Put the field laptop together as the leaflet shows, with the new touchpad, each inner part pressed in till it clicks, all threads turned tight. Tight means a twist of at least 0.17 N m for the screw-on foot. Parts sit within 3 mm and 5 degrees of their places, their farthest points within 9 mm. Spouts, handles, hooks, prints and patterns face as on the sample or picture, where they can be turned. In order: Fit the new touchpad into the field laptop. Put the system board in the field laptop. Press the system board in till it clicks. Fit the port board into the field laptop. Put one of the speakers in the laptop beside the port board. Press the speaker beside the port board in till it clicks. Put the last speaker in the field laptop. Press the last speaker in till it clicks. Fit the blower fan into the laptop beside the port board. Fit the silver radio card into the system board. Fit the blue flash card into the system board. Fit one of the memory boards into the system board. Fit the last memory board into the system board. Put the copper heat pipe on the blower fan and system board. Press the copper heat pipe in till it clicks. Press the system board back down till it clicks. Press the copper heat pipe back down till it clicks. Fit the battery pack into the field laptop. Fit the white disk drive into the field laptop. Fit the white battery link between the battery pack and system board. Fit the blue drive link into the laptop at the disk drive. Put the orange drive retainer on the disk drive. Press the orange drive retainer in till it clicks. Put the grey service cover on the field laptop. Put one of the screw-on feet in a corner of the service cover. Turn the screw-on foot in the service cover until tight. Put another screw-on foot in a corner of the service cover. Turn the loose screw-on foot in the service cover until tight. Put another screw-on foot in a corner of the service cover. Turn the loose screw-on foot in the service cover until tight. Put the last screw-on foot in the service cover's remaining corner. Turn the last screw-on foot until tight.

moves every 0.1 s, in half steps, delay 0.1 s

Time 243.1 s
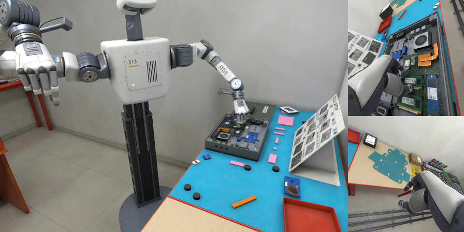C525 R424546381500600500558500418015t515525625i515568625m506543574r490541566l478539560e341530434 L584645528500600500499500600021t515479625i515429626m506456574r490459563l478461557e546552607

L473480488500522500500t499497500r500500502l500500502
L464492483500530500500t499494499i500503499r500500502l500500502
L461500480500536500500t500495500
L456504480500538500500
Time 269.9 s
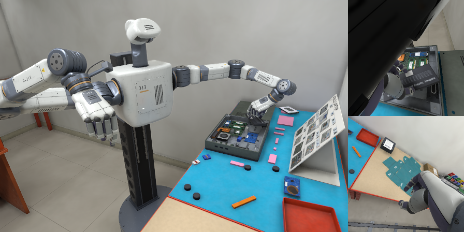C525 R454576378500600500573500432015t515525625i515568625m506543574r490541566l478539560e361559413 L606634520504595531599500486028t515482625i516424626m506455563r490457556l478458551e590576565

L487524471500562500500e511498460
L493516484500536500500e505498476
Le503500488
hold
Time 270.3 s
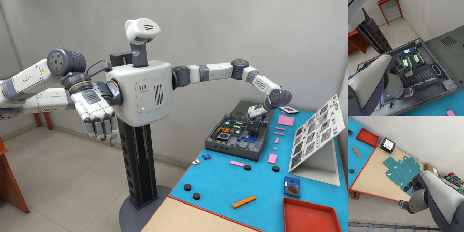C525 R454576378500600500573500432015t515525625i515568625m506543574r490541566l478539560e361559413 L605638515515595527587500451017t515476624i517433625m506455563r490457556l478458551e591576559

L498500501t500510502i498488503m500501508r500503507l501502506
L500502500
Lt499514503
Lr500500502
